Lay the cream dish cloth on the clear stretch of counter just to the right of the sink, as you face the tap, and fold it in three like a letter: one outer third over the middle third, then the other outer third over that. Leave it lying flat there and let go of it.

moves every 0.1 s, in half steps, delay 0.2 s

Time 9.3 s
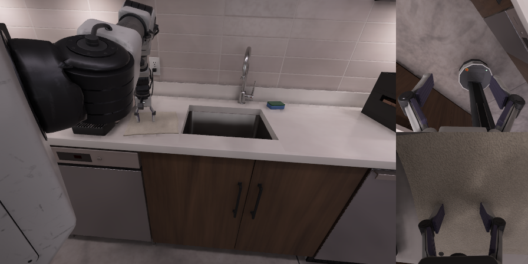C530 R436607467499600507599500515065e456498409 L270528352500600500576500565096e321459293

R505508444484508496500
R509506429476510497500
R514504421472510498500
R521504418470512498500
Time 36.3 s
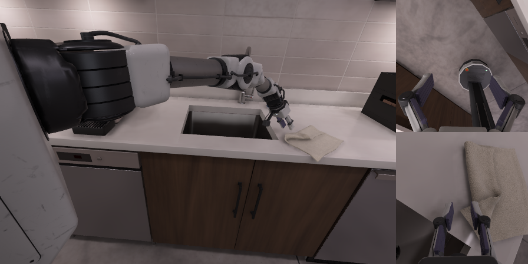C530 R611600447561578516546482413032e527527386 L269529353500600500576500565096e320460293

R496516498508498501500
R496516499506496499500
R494516499504496499500
R496510498502496498500
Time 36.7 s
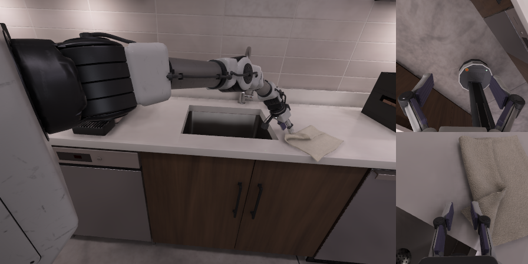C530 R611604447559578520544490411032e526530387 L270528352500600500576500565096e320460293

hold
R497502494500500500500
hold
hold
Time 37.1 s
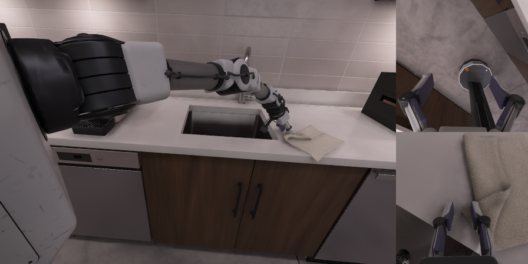C530 R611605447560577523545491411032e525531387 L269528352500600500576500565096e320460293

hold
R499502492498500500491
R502500488498500500481
R504502482
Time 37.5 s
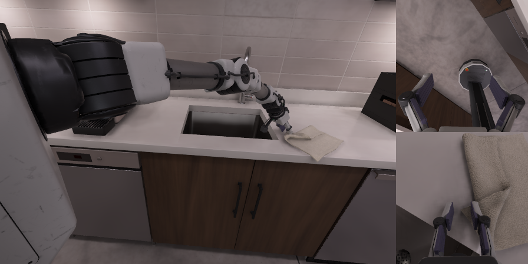C530 R611605447560577523545492411032e525531387 L269528352500600500576500565096e320460293

R504500482500500500493
R507500479500500500493
R505502480500500502500
R502502486
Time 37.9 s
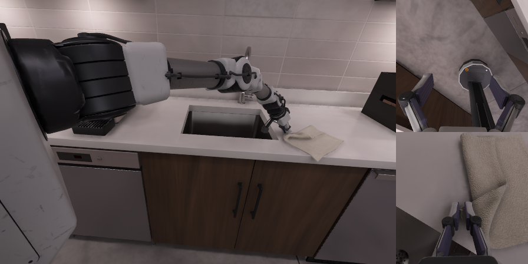C530 R612606445560576523545491411004e527528386 L270528352500600500576500565096e320460293

hold
hold
hold
hold
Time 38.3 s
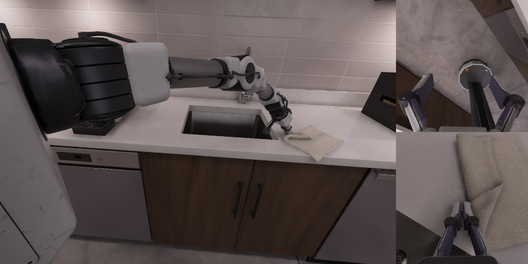C530 R613606444560577523545491411004e528528385 L269529352500600500576500565096e320460293

R497488492493512493500
R495472491486524486500
R496454483488538484500
R496440467493550489500
R501438446499556494500
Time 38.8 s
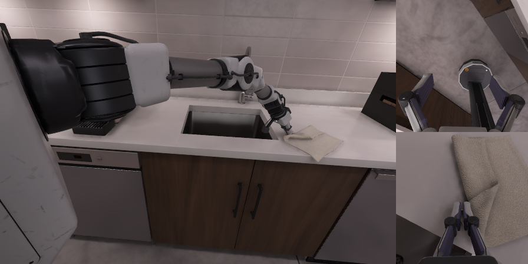C530 R613603444566574512535484408003e525528388 L270528352500600500576500565096e320460293

R503448428502560496500
R505472418506560497500
R503494414510560497500
R500514423512550498500
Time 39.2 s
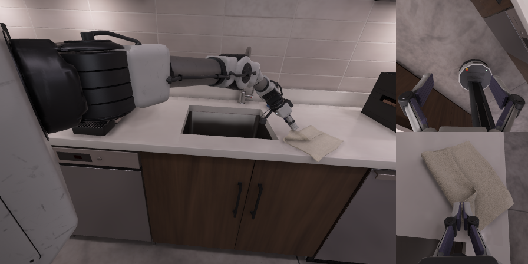C530 R613593434568572486497483401003e526526387 L269528352500600500576500565096e320460293

R498526439513540496500
R497528457513526496500
R498526471510516497500
R498518484506508499500
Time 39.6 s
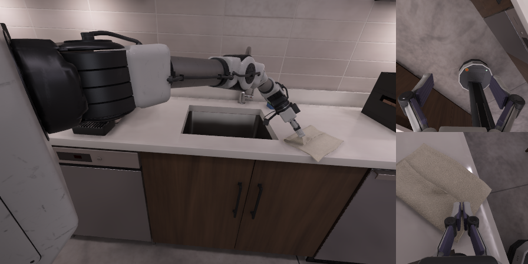C530 R614597421563572472466493406003e527528386 L270528352500600500576500565096e320460293

hold
R497500496
hold
hold
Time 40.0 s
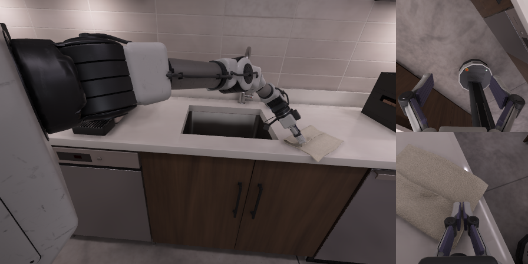C530 R614601419562573471461496408003e527530386 L270528352500600500576500565096e320460293

hold
hold
R497496496500500500511
R495494491498502498500
R493494489498504498520
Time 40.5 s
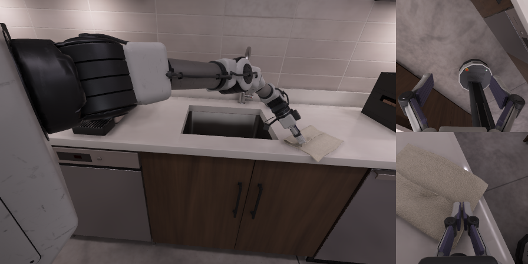C530 R614601419562573471461496408003e526530386 L270528352500600500576500565096e320460293

R492490487496504499500
R494484485496504501508
R502478482494502503500
R512474481494498503500
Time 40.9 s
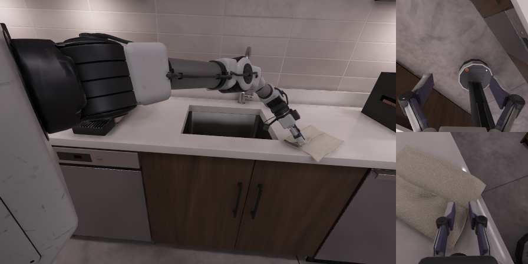C530 R613600418562572468459494409028e527528386 L270528352500600500576500565096e320460293

R527476481496492501500
R539482481498486500500
R551490480500478500500e512506487
R557496481502474498500e509514489
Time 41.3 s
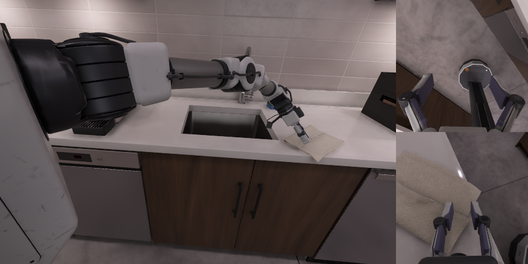C530 R618596415562572467462491408032e529528384 L270528352500600500576500565096e320460293

R557498483504470499500e512514487
R554498485504470501500e507514489
R548496486506470503500e508516485
R542496487506470503500e510518485
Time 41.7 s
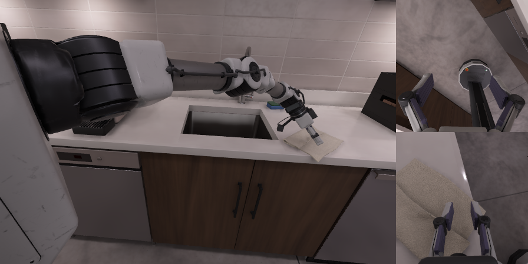C530 R629596412566572480479492403032e532530381 L270528352500600500576500565096e320460293

R534496488507468507500e512510485
R526496487507468511500e512510483
R520496488507466511500e512510483
R513498490507462511500
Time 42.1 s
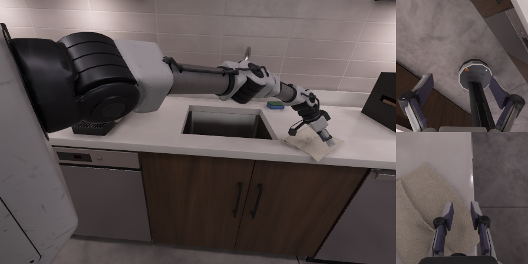C530 R638596410566575497501495400032e534532378 L270528352500600500576500565096e320460293

R509500489507456511500
R505502489509450509500
R500506488511448505500
R497506490514444502500
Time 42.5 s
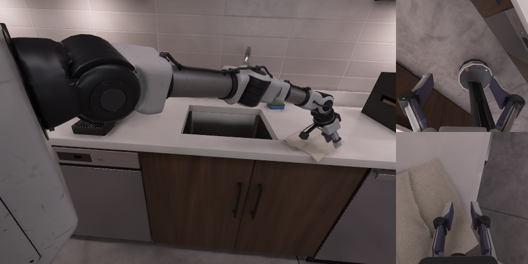C530 R641596408559579516528499404032e536536374 L270528352500600500576500565096e320460293

R497502492512456500500
R497498492508478499500
R496498498
hold
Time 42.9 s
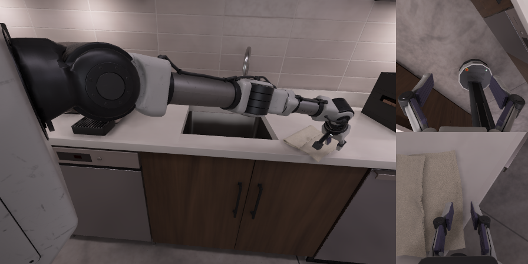C530 R641597406548578539557506418032e539541369 L270528352500600500576500565096e320460293

hold
R502520502504504497500
R507542505507510493500
R505546505
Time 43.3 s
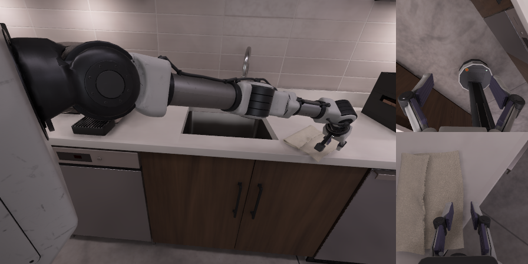C530 R641597406548577541558507419032e539542368 L269529352500600500576500565096e320460293

R502532500502504496500
R499516496
R498504498502500500491
R496502499500500500500
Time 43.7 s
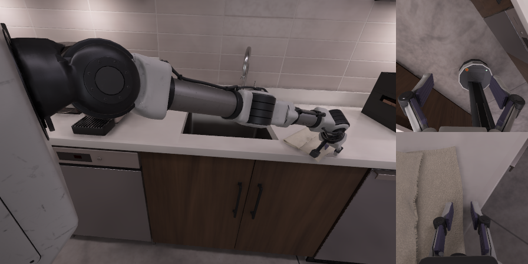C530 R642606408553575540554507416032e539547365 L270528352500600500576500565096e320460293

R494502503500500500483
R493502507
R491502507500500500493
R491502509500500502493
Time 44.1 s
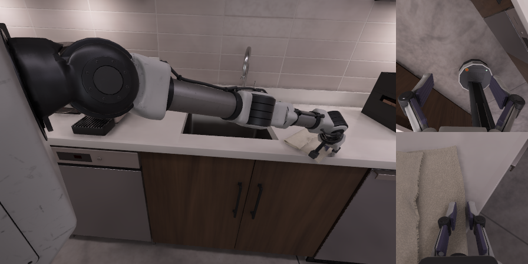C530 R641605408553574541554507416014e539547366 L269528352500600500576500565096e320460293

R491504509
R493502507
hold
hold
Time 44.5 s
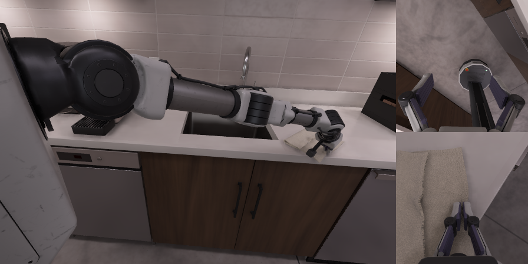C530 R640606410553574541554507416004e538546367 L270528352500600500576500565096e320460293

hold
R498500498496500498500
R498488502483498492500
R495474509469496488500
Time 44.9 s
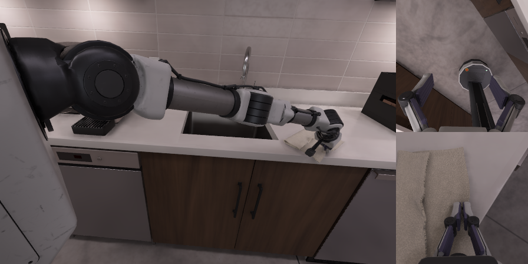C530 R640605411553574541554507416004e538546368 L269528352500600500576500565096e320460293

R489464523466498485500
R483464536468500486500
R473466553477502489500
R465468566489502493500
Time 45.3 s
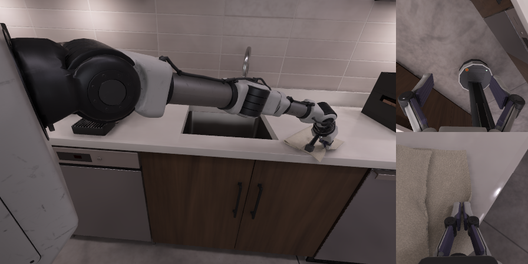C530 R639601415559576527555487418004e535537376 L270528352500600500576500565096e320460293

R457476571e489460523
R453484569500498500500e490468519
R450490562501496504500e492478513
R445498551499496506500e493486511
